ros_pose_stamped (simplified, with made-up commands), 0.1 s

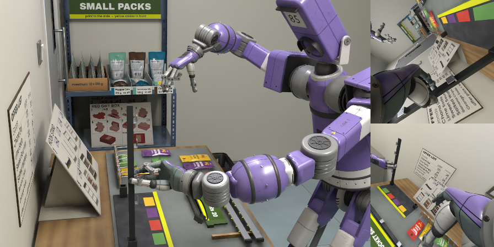R 440 -316 351, 11 12 -99, 99 4 12, 96, tips 15 -12 123, 23 106 124, 6 106 125, -10 40 68. L 772 97 234, 96 -29 1, 29 96 -1, 10, tips 12 -35 124, 24 -60 125, 6 -60 125, -10 -43 56. Base. Camera 1155 1153 757, -43 -85 -31, -90 44 2
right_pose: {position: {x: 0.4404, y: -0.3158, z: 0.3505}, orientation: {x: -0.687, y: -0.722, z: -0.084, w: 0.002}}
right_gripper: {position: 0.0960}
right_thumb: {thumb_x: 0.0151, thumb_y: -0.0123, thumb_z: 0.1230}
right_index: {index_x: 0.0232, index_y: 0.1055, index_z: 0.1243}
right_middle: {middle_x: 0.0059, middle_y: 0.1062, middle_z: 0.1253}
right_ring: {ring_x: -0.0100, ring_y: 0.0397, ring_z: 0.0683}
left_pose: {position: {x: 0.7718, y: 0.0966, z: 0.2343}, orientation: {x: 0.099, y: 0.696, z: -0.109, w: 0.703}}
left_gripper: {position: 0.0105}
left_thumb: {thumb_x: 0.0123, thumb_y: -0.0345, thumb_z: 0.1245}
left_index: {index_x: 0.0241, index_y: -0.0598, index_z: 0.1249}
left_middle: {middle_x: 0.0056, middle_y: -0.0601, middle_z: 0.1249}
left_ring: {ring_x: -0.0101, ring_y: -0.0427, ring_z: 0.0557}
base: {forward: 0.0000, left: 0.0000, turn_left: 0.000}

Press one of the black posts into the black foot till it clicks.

right_pose: {position: {x: 0.4410, y: -0.3148, z: 0.3416}, orientation: {x: -0.680, y: -0.727, z: -0.089, w: 0.011}}
right_thumb: {thumb_x: 0.0150, thumb_y: -0.0073, thumb_z: 0.1240}
right_index: {index_x: 0.0242, index_y: 0.0966, index_z: 0.1253}
right_middle: {middle_x: 0.0059, middle_y: 0.1002, middle_z: 0.1253}
right_ring: {ring_x: -0.0100, ring_y: 0.0407, ring_z: 0.0658}
left_pose: {position: {x: 0.7725, y: 0.0973, z: 0.2282}, orientation: {x: 0.101, y: 0.699, z: -0.106, w: 0.700}}
left_gripper: {position: 0.0000}
left_thumb: {thumb_x: 0.0163, thumb_y: -0.0465, thumb_z: 0.1215}
left_index: {index_x: 0.0231, index_y: -0.0538, index_z: 0.1239}
left_middle: {middle_x: 0.0056, middle_y: -0.0551, middle_z: 0.1229}
left_ring: {ring_x: -0.0101, ring_y: -0.0419, ring_z: 0.0562}
base: {forward: -0.0001, left: -0.0001, turn_left: 0.000}
